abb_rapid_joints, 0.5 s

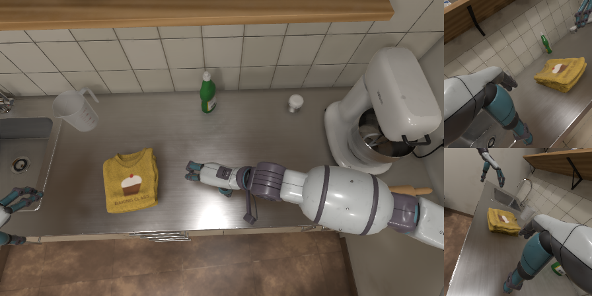R joints 140 20 -104 104 96 -29 13, 651 243 162, 6 23 -97, 27 93 23, 119, tips 21 -13 152, 30 130 154, 5 130 154. L joints 137 117 -90 101 110 -56 -30, 470 770 171, 31 -4 -95, -94 13 -31, 119, tips 21 13 152, 30 -129 154, 5 -130 155. Torso joints 390. Camera 440 171 941, 40 6 -91, 14 -99 0
T_ROB_R: MoveAbsJ [139.7,20.3,-103.8,104.2,96.1,-29.2,12.8], vmax, fine, tool0;
T_ROB_R: g_MoveTo 119.0;
T_ROB_R: Set_thumb [21.0,-13.5,151.7];
T_ROB_R: Set_index [30.0,129.7,153.6];
T_ROB_R: Set_middle [5.4,130.3,154.4];
T_ROB_L: MoveAbsJ [137.2,117.4,-89.9,100.5,110.1,-56.1,-29.7], vmax, fine, tool0;
T_ROB_L: g_MoveTo 119.0;
T_ROB_L: Set_thumb [21.1,13.3,152.0];
T_ROB_L: Set_index [30.3,-129.4,153.7];
T_ROB_L: Set_middle [5.3,-129.9,154.9];
Set_torso [390.0];

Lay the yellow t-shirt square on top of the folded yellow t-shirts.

T_ROB_R: MoveAbsJ [141.4,20.7,-104.7,105.9,93.5,-28.9,17.7], vmax, fine, tool0;
T_ROB_R: Set_thumb [21.1,-13.1,151.6];
T_ROB_R: Set_index [29.9,129.5,153.6];
T_ROB_R: Set_middle [5.4,130.1,154.4];
T_ROB_L: MoveAbsJ [137.1,117.4,-89.3,100.4,110.2,-56.7,-29.6], vmax, fine, tool0;
T_ROB_L: Set_thumb [21.3,12.9,152.1];
T_ROB_L: Set_index [30.2,-129.2,153.9];
T_ROB_L: Set_middle [5.4,-129.5,154.8];
Set_torso [389.0];
